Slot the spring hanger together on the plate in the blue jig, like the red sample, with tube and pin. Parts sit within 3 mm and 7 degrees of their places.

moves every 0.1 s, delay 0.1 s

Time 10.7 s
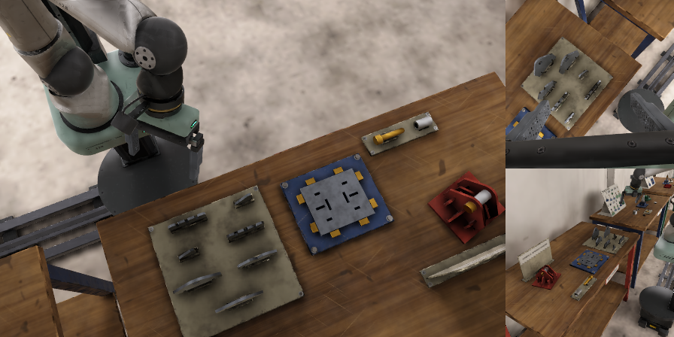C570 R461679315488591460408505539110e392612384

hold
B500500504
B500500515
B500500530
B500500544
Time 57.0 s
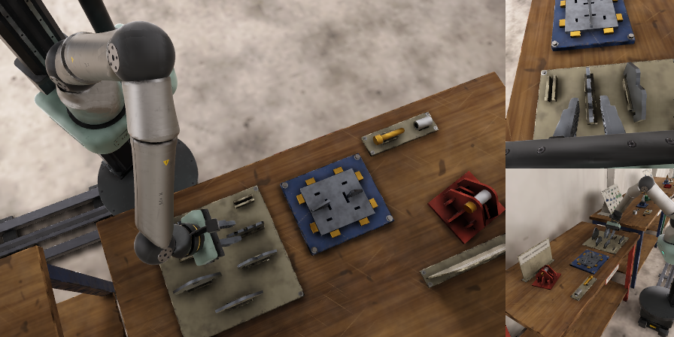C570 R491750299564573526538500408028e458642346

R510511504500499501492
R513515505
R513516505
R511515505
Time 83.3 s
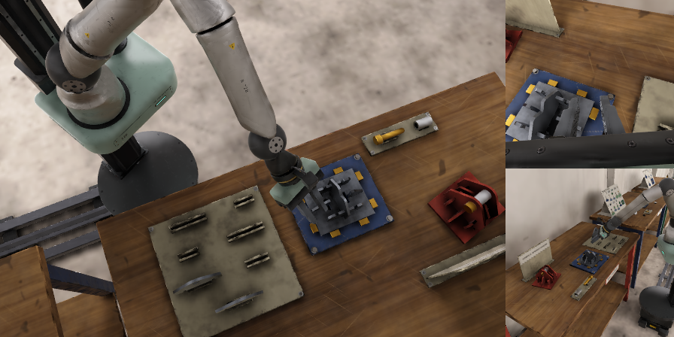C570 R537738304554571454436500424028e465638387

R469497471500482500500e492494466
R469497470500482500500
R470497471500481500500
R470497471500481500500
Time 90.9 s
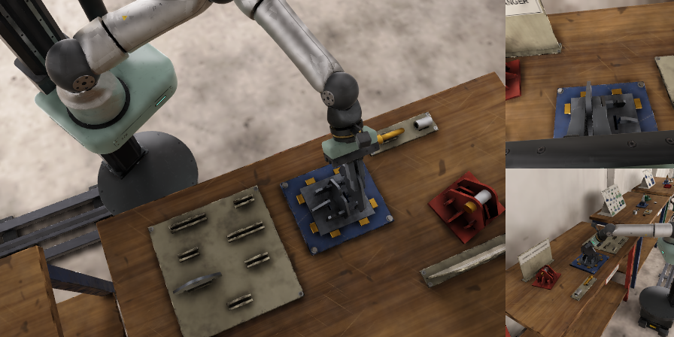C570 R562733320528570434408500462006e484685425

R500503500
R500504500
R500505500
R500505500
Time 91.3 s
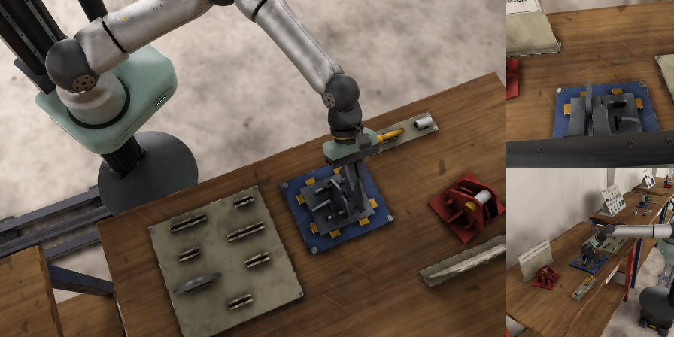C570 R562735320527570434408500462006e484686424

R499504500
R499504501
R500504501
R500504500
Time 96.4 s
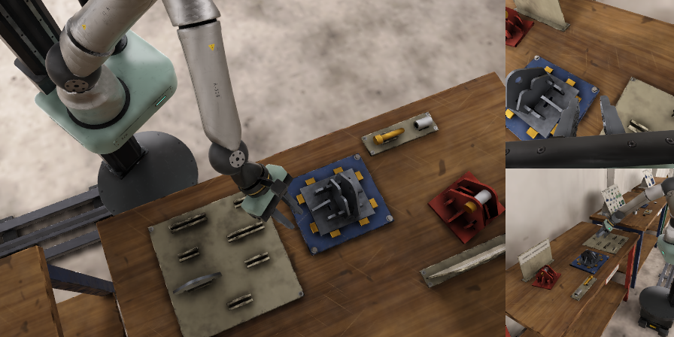C570 R523733301562570465451500413028e464636389

R458500476501483501500e497500460
R457500476500483500500e497503458
R458501477500483500500e497506457
R458501477501483501500e496508455
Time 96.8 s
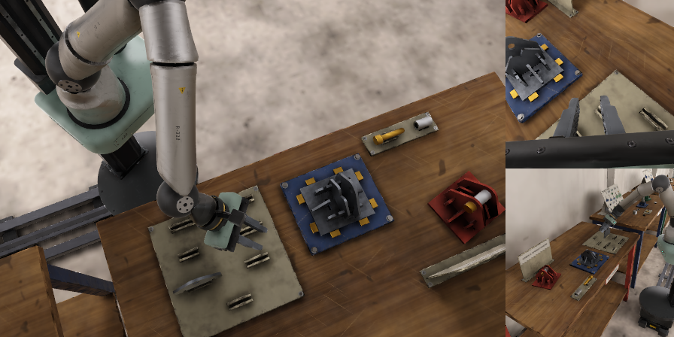C570 R504732290568571482476499403028e462636372

R457500477501483501500e494510454
R457500477500483501500e493513454
R459501477500482500500e492515455
R461501479500482500500e490517457
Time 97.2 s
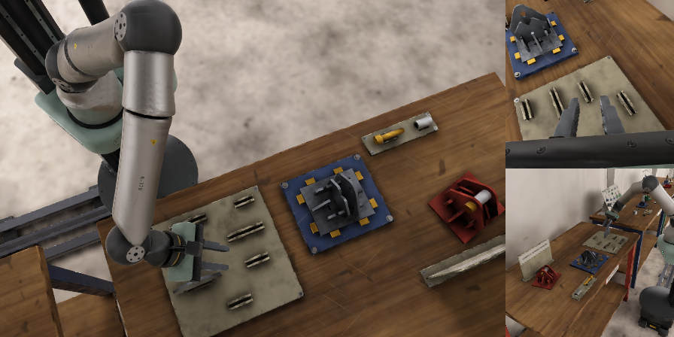C570 R485732279570572501502500400028e460640352

R468501483500483501500
R475503487500485501500
R477506488500488500500
R477509488500492500500
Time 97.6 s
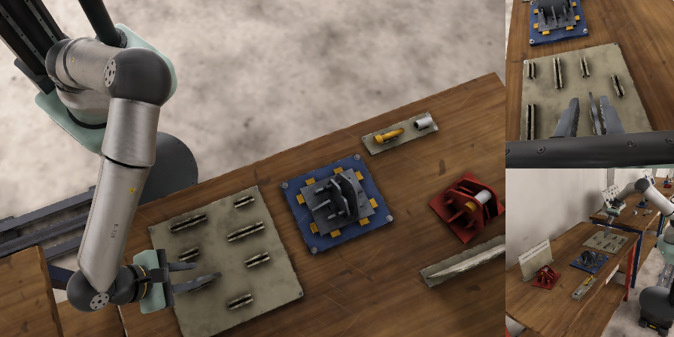C570 R470733271566572519528500404028e456647335

R484511491500494500500
R492511496500496500500
R497507498500498500500
R499502500
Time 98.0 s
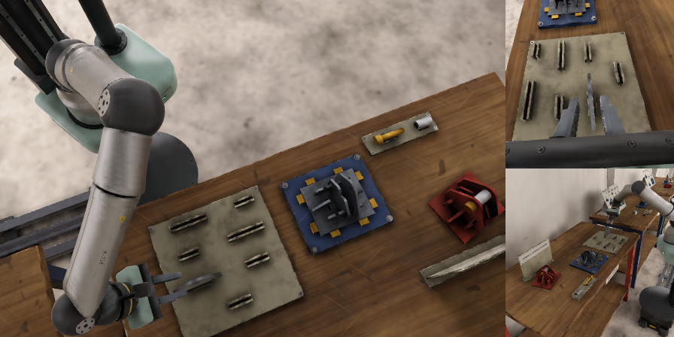C570 R463738267564572526538500407028e453653327

hold
hold
R504504501
R508509503500500500492
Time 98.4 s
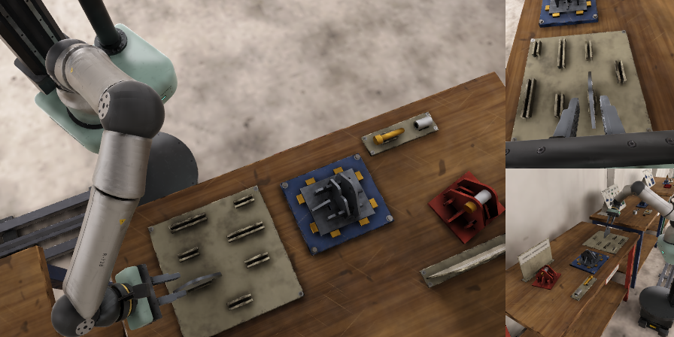C570 R463738267564572526538500408028e453653326

R512513504
R514515505e511508502
R513515505
R512513505
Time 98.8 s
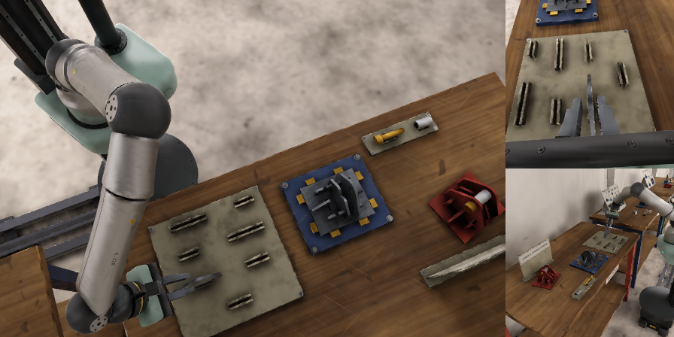C570 R468743269564572526539500408020e456655327

R510510504
R508508503
R504505501
hold
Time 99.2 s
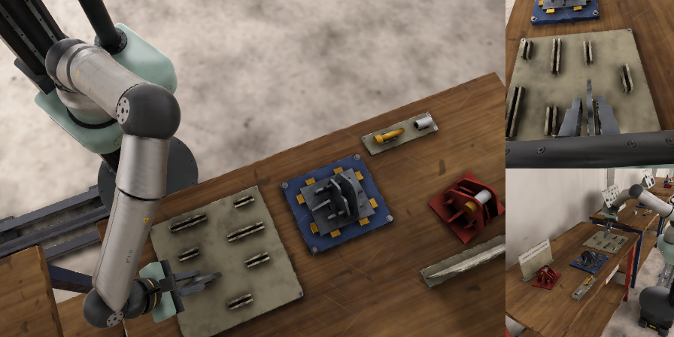C570 R472748271564572526538500408020e459657328

hold
R499500500500500500480
hold
hold
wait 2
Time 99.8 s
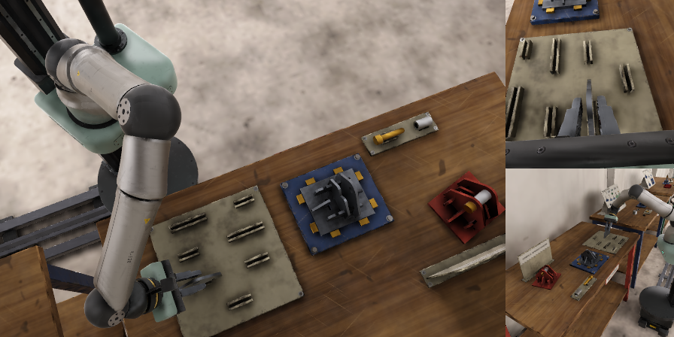C570 R472749271564572526538500408013e459658327

hold
hold
hold
R500493500
R500487500
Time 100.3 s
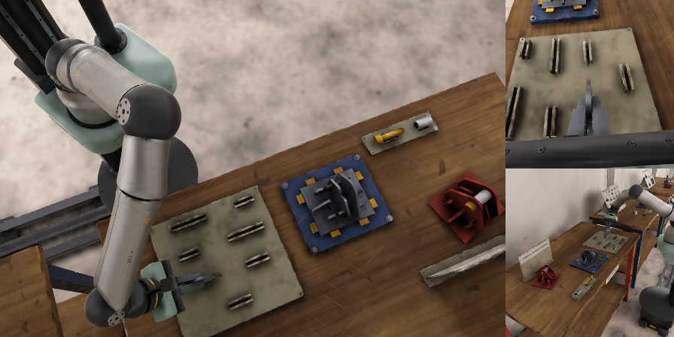C570 R472749271564572526538500408006e459658328

R501484500500502500500
R504484501500504500500
R512482506500506500500
R520481511500509500500e506483526
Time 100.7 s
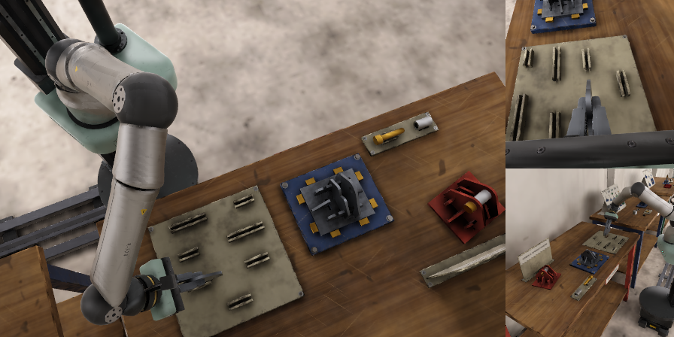C570 R474742271565572524534500406006e458654331

R521485511500512500500
R520491510500516500500
R522493511500518499500
R528494515500517499500
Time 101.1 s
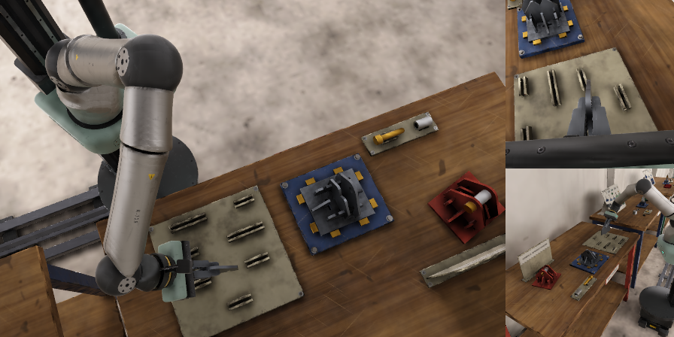C570 R483737276568572509513500401006e461646343

R532495517500517500500e507487540
R534494518500518500500e507488543
R535494520500518500500
R535494519500517500500
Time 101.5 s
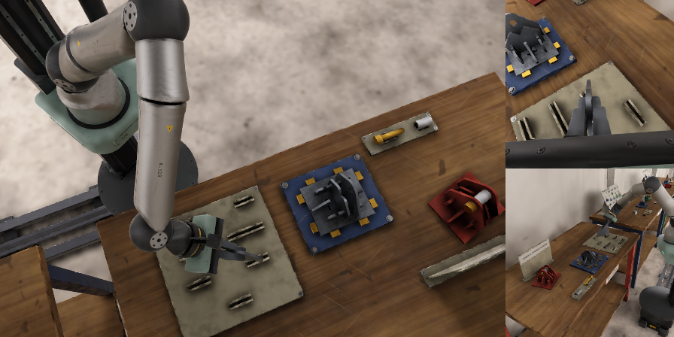C570 R498734284569572490486500401006e463640360

R535494520500517500500
R535494520500518500500
R535494520500518500500e501498538
R534495520500517500500e502501536
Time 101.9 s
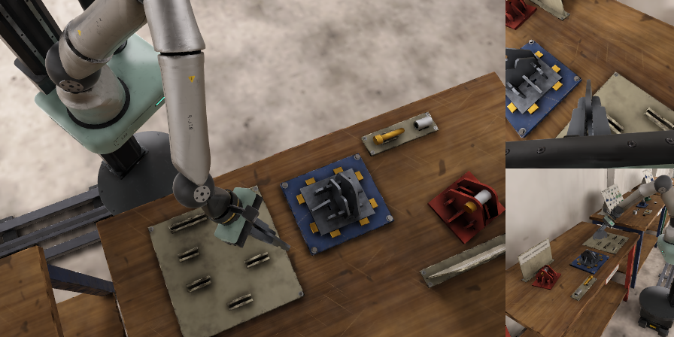C570 R513732293563572472459500409006e463636378

R534494520500517499500
R533494519500517499500
R528496517500514500500
R522497514500512500500
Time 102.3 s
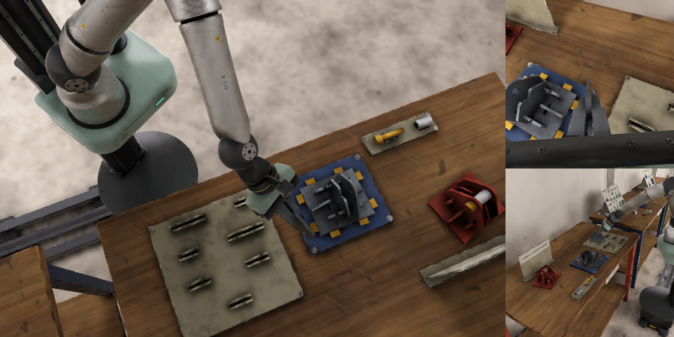C570 R528730302554572457437500422006e463636392

R520496512500511500500
R520496512500510500500e512515524
R521496512500512499500e526537547
R521497514500513499500
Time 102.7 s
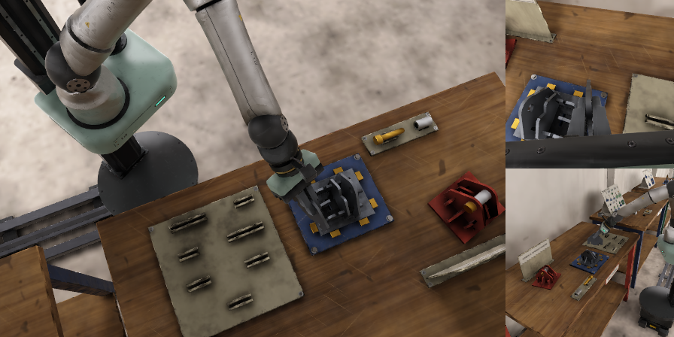C570 R537729307545573448425500434006e465638399

R517497511500515500500
R515498509500516500500
R517502511499513499500
R518505512499510499500
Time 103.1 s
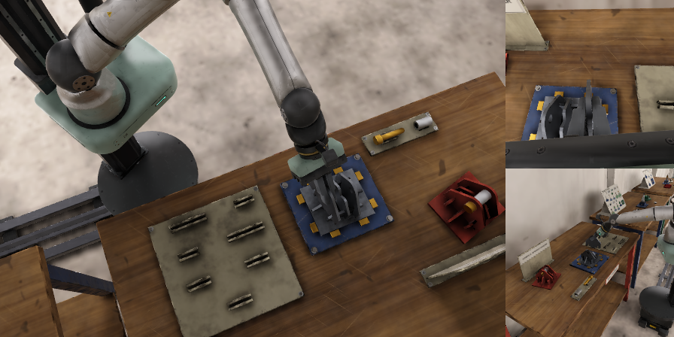C570 R545729312533573440412500452006e476662419

R514508509500507500500
R508510505500505500500
R502506502500503499500
hold
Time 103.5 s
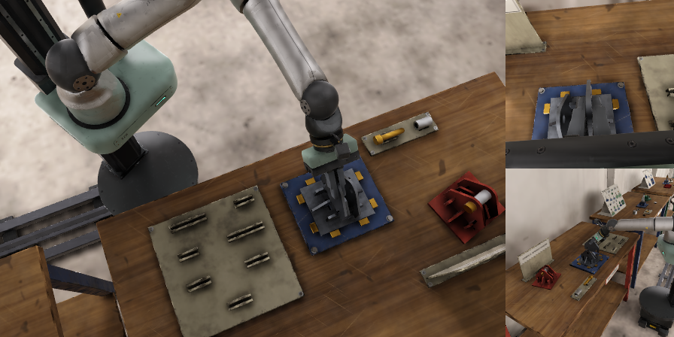C570 R550733316527572436408500461006e481676425

R500499500500500500500
hold
hold
R500500501
R500502500
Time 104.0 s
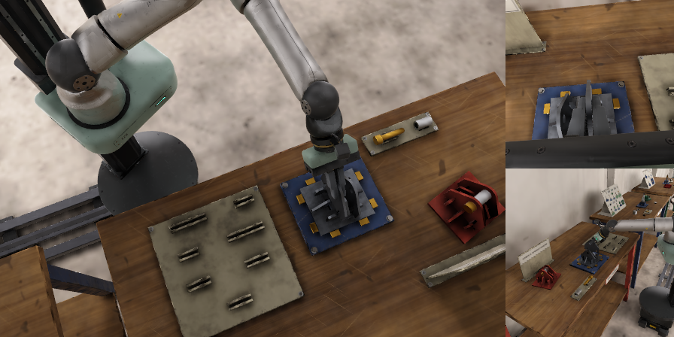C570 R550733316527572436408500461006e481677425

R500504500
R500504500
R500504500
R500504500
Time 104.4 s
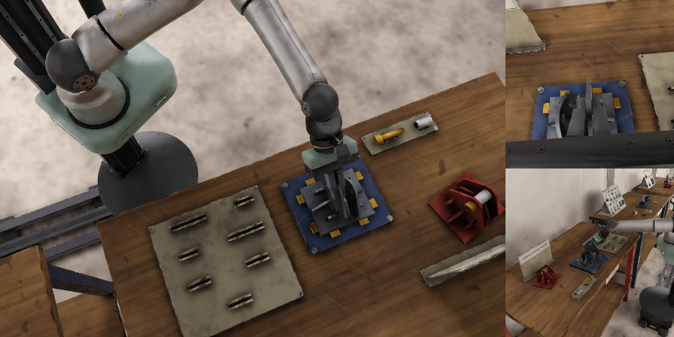C570 R550735316527572436408500461006e481678425

R499504500
R499504500
R500504500
R500504500
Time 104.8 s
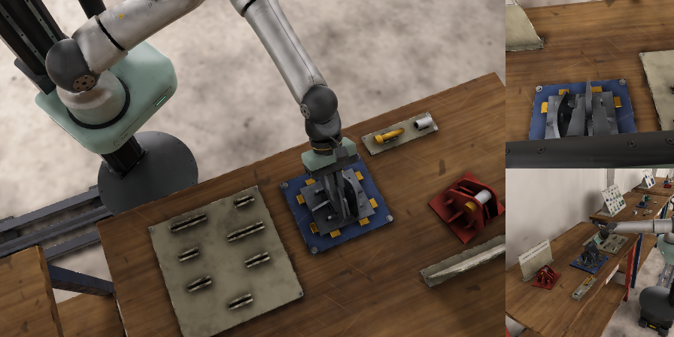C570 R550737316527572436408500461006e482679425

R500504501
R500504501
R500505500
R499505500
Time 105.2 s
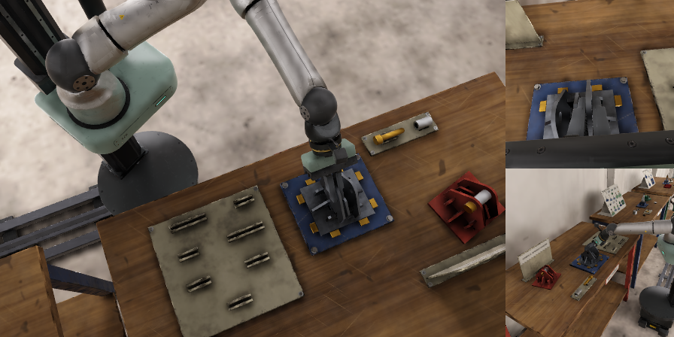C570 R550739316527572436408500461006e482680425

R499504500
R500503500
R500504500
R499504500
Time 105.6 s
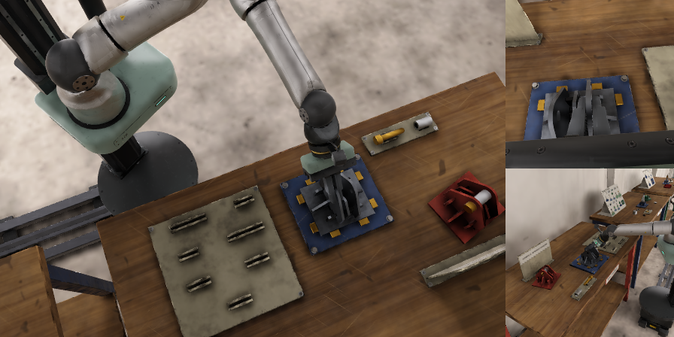C570 R550742316527572436408500461006e482681424

R499504500
R500505500
R500505500
R500504500
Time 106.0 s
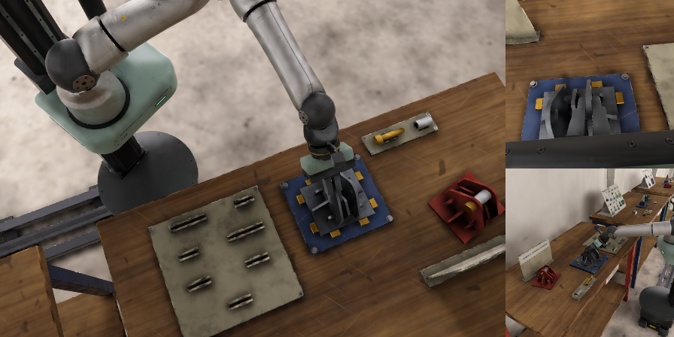C570 R550744316527572436408500461006e483682424

R500504500
R500504500
R500505499
R500504499
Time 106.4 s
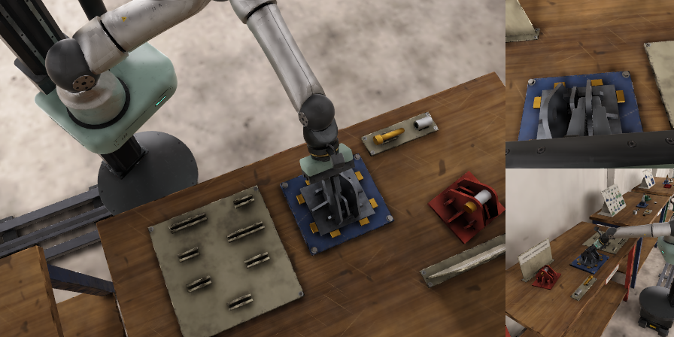C570 R550746316527572436408500461006e483683424

R500502500
hold
hold
R500501499500500500510
R499500500500500500509
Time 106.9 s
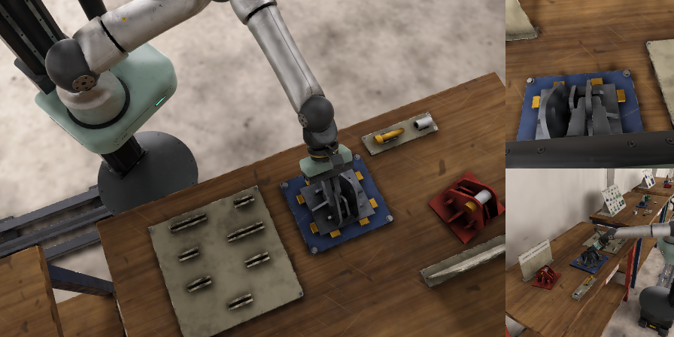C570 R550747316527572436408500461006e483683424

hold
hold
hold
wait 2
R499493504
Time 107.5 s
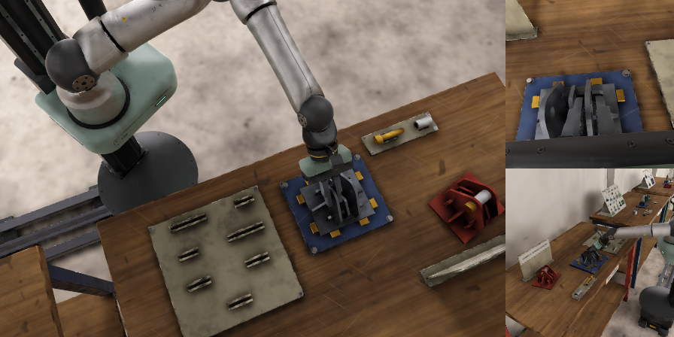C570 R550747316527572436408500461015e483683424

R497486508500500500529
R497482509500499500500
R498483507500496500500
R500485503499495500500
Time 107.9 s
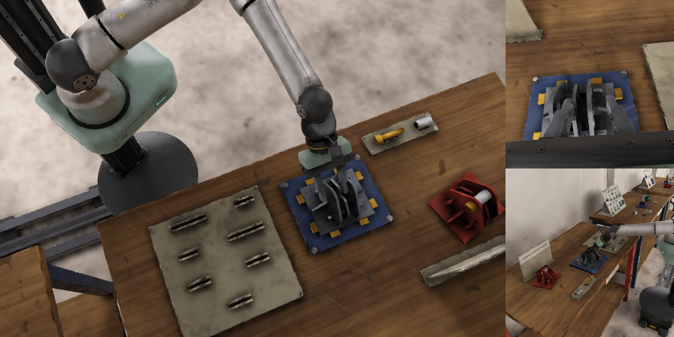C570 R549741319528572437408500460044e481680427

R503487503499494500500
R511487508500492500500
R516486513500489500500
R519492515500485500500
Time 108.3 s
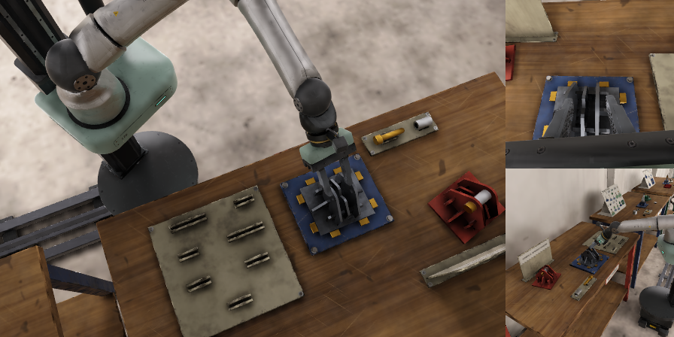C570 R552735322535572440414500450044e478672426

R520497515500483500500
R523501517500482500500
R527504521500482500500
R530505524500482500500
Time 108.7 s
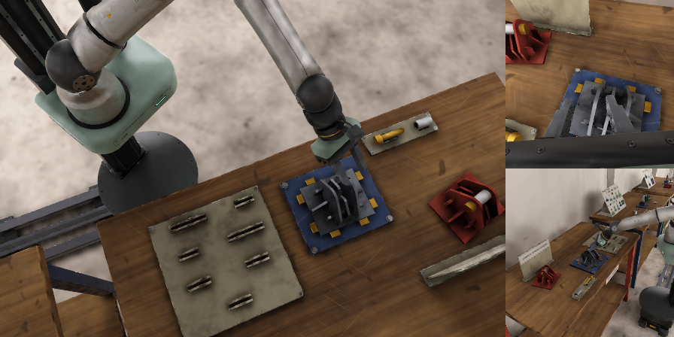C570 R562734329549572451430500429044e475661420

R532507526500481499500
R532507527500481499500
R532507527500482500500
R532508528501482500500
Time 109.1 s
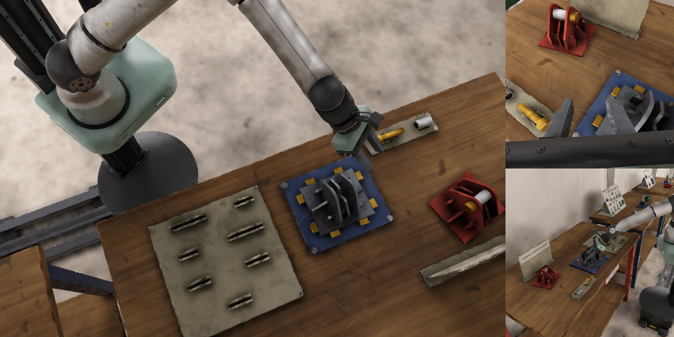C570 R576737341561571466453499412044e475654410

R532508527501482499500
R532507527500481499500
R532508528500481500500
R531509527501482500500
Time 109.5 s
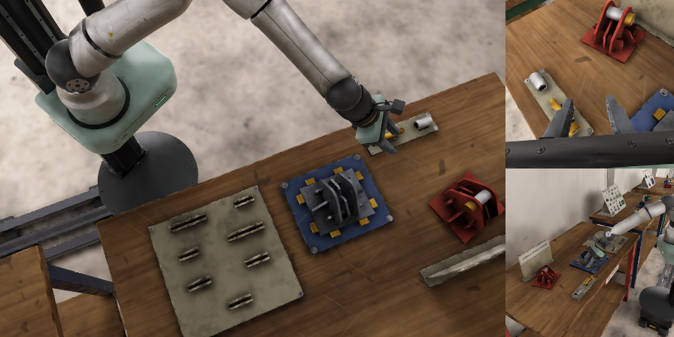C570 R590740354569571485479499402044e479656401

R531509527501482500500
R529508526501481499500
R526508525500481499500
R522508520500482500500
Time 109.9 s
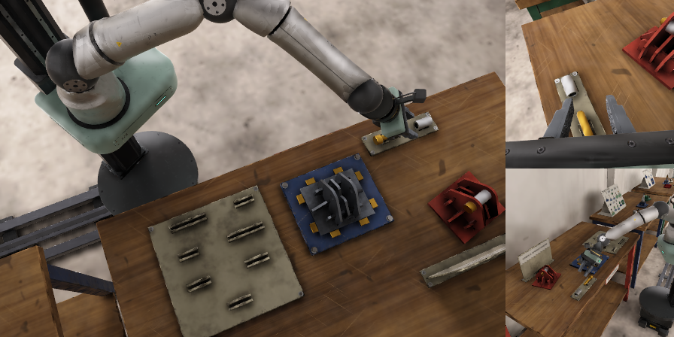C570 R603744366570571505508500400044e485665395

R518509518501482500500
R517511516501485500500
R517514516500489500500
R513516513500492500500
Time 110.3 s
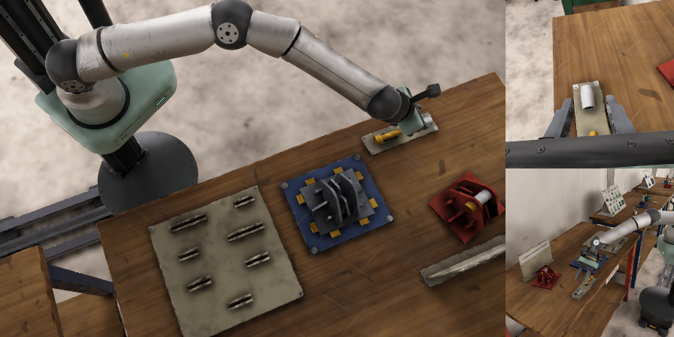C570 R612748374567571522532500405044e490676388

R507513506501494499500
R502506501
R500502500
R500500501
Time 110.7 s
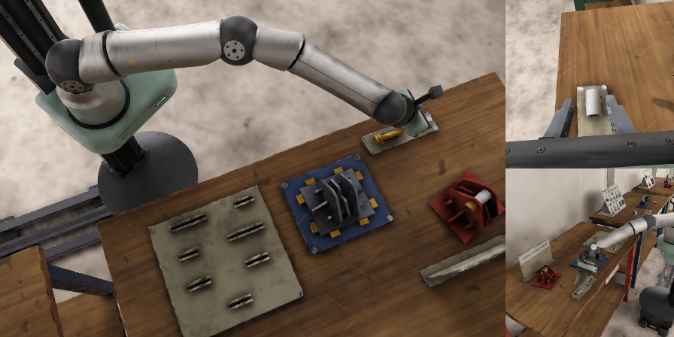C570 R615752376565571527538500408044e493685385

hold
R501501500
R503505501
R507511501500500500492
R510515501
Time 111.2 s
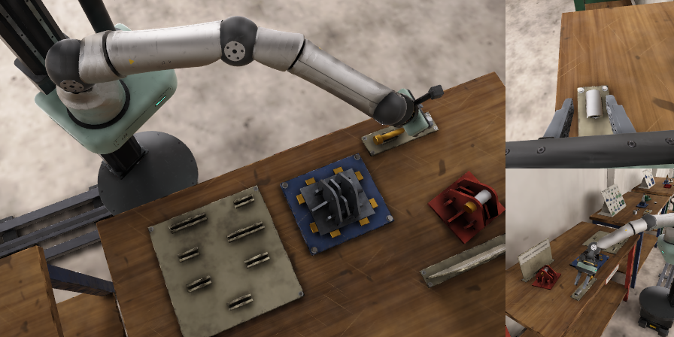C570 R615753377566570527538500408044e493687385

R511517501
R509514501
R507511502500500500500
hold
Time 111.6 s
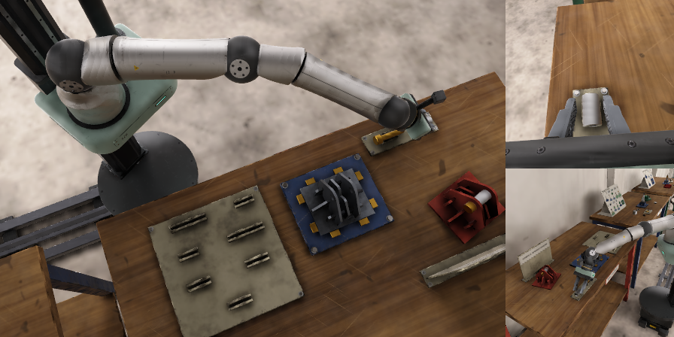C570 R620760377565571527538500408036e495699381

R501502500
hold
R500501500500500500464
hold
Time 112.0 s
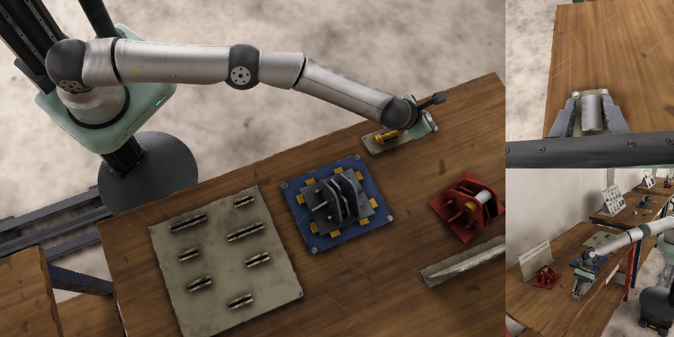C570 R620761378565571527538500408036e495702380

hold
hold
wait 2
R500495500
R499489500
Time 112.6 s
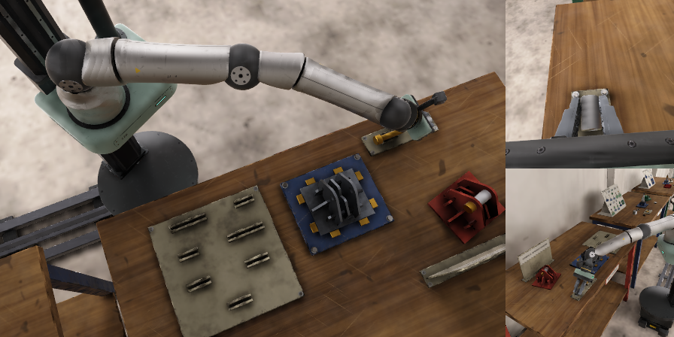C570 R620761378565571527538500408025e495702380

R497483498
R493480494
R484477485
R475475477
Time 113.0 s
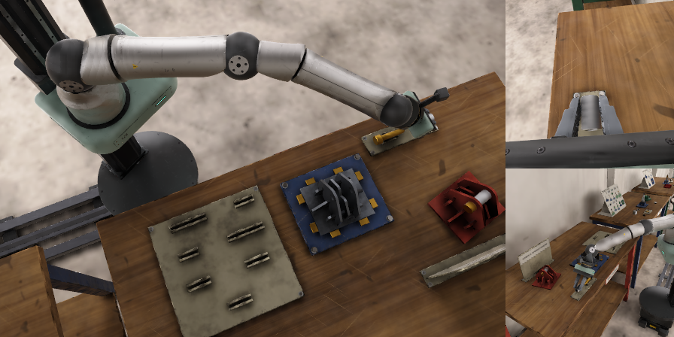C570 R618754376565571527538500408025e495694382

R467477472
R463481469
R462483467
R462483466
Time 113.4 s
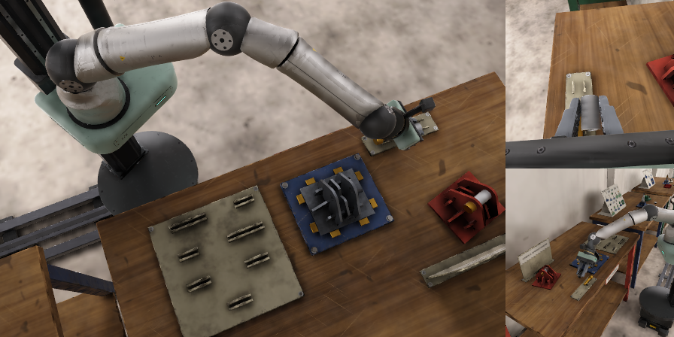C570 R603744363566570527538500408025e489672382

R462483466e484469491
R462483467
R463484466
R463483465
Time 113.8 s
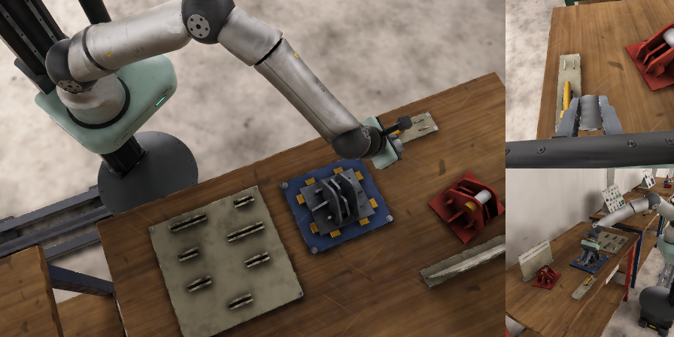C570 R587737348566570527538500408025e481657377

R462483466
R462484467
R464486467
R467490469
